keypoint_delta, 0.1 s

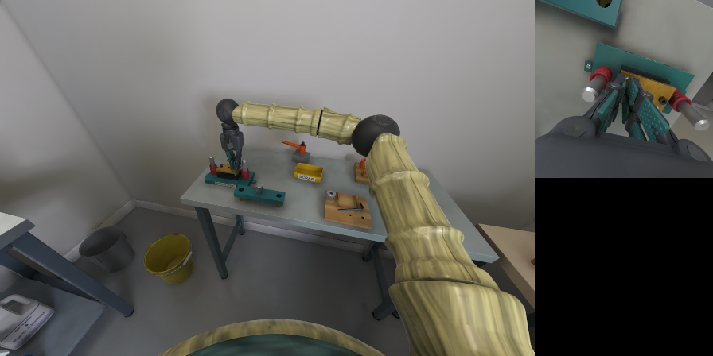R -141 441 659, 0 100 1, -98 0 22, 7. Camera 1384, 0 62 79, 100 0 0

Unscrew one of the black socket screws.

R500500500504501512496501486
